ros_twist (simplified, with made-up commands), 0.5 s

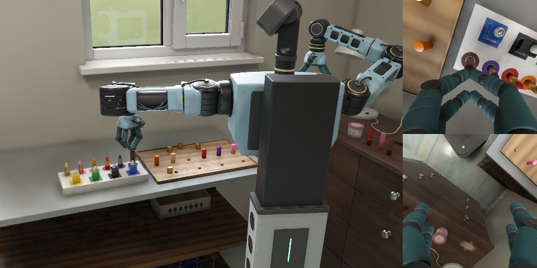R 424 -239 1121, -1 0 -100, 57 82 0, 112, tips 19 -66 131, 19 66 131, -19 66 131, -19 -66 131. L 376 490 884, -1 -1 -100, -63 77 0, 0, tips 18 6 131, 19 -7 131, -19 -7 130, -19 6 130. Base. Camera -1201 406 1552, 92 -12 -36, -11 -99 3

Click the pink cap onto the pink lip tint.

right_twist: {linear: {x: -0.002, y: -0.001, z: 0.001}, angular: {x: 0.00, y: 0.00, z: 0.00}}
right_gripper: {position: 0.112}
right_thumb: {thumb_x: 0.000, thumb_y: 0.000, thumb_z: 0.000}
right_index: {index_x: 0.000, index_y: 0.000, index_z: 0.000}
right_middle: {middle_x: 0.000, middle_y: 0.000, middle_z: 0.000}
right_ring: {ring_x: 0.000, ring_y: 0.000, ring_z: 0.000}
left_twist: {linear: {x: 0.057, y: -0.171, z: 0.029}, angular: {x: 0.00, y: 0.00, z: 0.00}}
left_gripper: {position: 0.032}
left_thumb: {thumb_x: 0.000, thumb_y: 0.035, thumb_z: 0.001}
left_index: {index_x: 0.000, index_y: -0.037, index_z: 0.004}
left_middle: {middle_x: 0.000, middle_y: -0.035, middle_z: 0.003}
left_ring: {ring_x: 0.000, ring_y: 0.037, ring_z: 0.004}
cmd_vel: {linear: {x: 0.000, y: 0.000}, angular: {z: 0.000}}
